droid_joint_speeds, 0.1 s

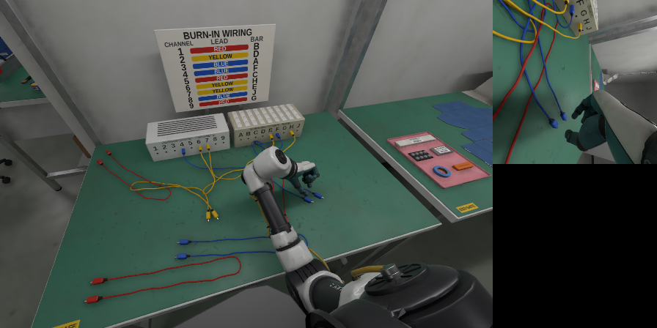R joints 15 8 101 -46 -108 22, 367 -408 886, -49 -35 -80, 58 -81 0, 12, tips 15 27 125, 16 66 125, 6 43 74, -10 40 66, -21 39 60. Torso joints 334. Base. Head -25 44. Camera 87 -38 1435, 62 -30 -73, -42 -91 2

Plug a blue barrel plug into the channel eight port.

[-0.08, 0.03, -0.02, 0.05, 0.06, 0.09, 0.87, 0.000, 0.000, 0.000, 0.000, 0.000, 0.000, 0.000, 0.000, 0.000, 0.000, 0.000, 0.000, 0.000, 0.000, 0.000, 0.000, 0.000, 0.000, 0.00, 0.00, 0.00]
